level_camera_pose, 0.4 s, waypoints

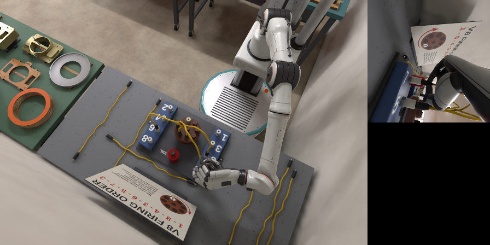R 61 1014 203, -59 40 70, -80 -14 -59, 0, tips 22 52 153, 26 81 157, 9 64 89, -15 61 79, -31 60 72. Base. Camera 1129, -1 93 37, 100 1 0
R515753301441540570420486441000t500500500i500500500m500500500r500500500l500500500 B500500500

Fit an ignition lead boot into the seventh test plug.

R515754301441540571420487441000t505514494i503485492l501499500
